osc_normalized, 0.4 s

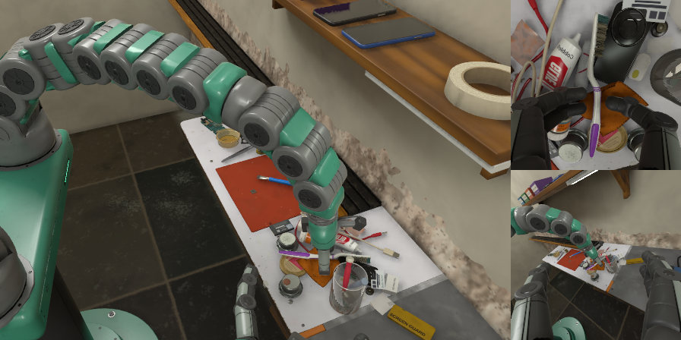R 542 -476 302, 59 75 -30, 70 -66 -28, 126, tips 0 -75 146, 12 74 147, -12 74 147. L 703 -200 8, 16 2 -99, -33 -94 -7, 23, tips 0 21 129, 12 -19 130, -12 -20 131. Camera 432 -730 761, 16 74 -65, 98 -22 0

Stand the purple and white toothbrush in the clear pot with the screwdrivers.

[0.000, 0.000, 0.000, 0.000, 0.000, 0.000, -1.00, 0.000, 0.000, 0.000, 0.000, 0.000, 0.000, 0.000, 0.000, 0.000, 0.000, 0.000, 0.000, 0.000, 0.000, 0.000, 0.82, 0.000, -0.038, 0.000, 0.000, 0.047, -0.001, 0.000, 0.049, 0.002]
